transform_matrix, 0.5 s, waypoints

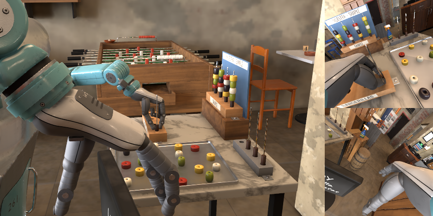R 430 -369 231, 0 0 -100, 100 0 0, 96, tips 15 -12 123, 21 106 124, 4 106 125. L 528 337 50, 11 -36 -93, -97 -24 -2, 1, tips 16 -36 124, 16 -59 126, 7 -45 63. Base. Camera 457 -692 447, 9 95 -31, 100 -9 -1
right matrix: 0.000 1.000 0.000 0.430 1.000 0.000 0.000 -0.369 0.000 0.000 -1.000 0.231; gripper: 0.096; thumb: 0.015 -0.012 0.123; index: 0.021 0.106 0.124; middle: 0.004 0.106 0.125
left matrix: 0.214 -0.971 0.111 0.528 -0.901 -0.240 -0.362 0.337 0.378 -0.022 -0.926 0.050; gripper: 0.001; thumb: 0.016 -0.036 0.124; index: 0.016 -0.059 0.126; middle: 0.007 -0.045 0.063
base: 0.000 0.000 0.000

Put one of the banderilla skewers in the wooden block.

right matrix: -0.001 1.000 0.000 0.431 1.000 0.001 -0.002 -0.369 -0.002 0.000 -1.000 0.231
left matrix: 0.215 -0.970 0.109 0.528 -0.901 -0.240 -0.362 0.337 0.377 -0.021 -0.926 0.051; gripper: 0.004; thumb: 0.016 -0.034 0.124; index: 0.016 -0.061 0.126
